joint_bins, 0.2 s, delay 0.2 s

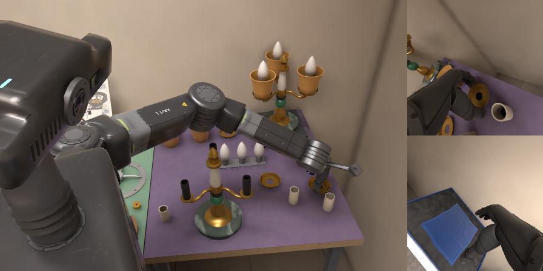R joints 18 108 19 87 107 -90 4, 341 -519 509, 0 0 -100, 100 0 0, 96, tips 15 -12 123, 21 106 124, 4 106 125, -13 107 122, -28 104 102. L joints 80 26 -107 65 50 -66 97, 622 242 32, -1 0 -100, -77 -64 0, 59, tips 15 -8 125, 23 -83 126, 6 -83 125, -10 -40 60, -21 -39 54. Torso joints 377. Base. Camera 91 -308 811, 24 74 -62, 93 -37 -8

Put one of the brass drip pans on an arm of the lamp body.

127 129 128 127 129 128 128 255 128 128 128 128 128 128 128 128 128 128 128 128 128 128 128 142 141 127 166 133 105 143 118 128 128 128 128 128 128 128 128 128 128 127 127 128 127 127 127 128 128 128
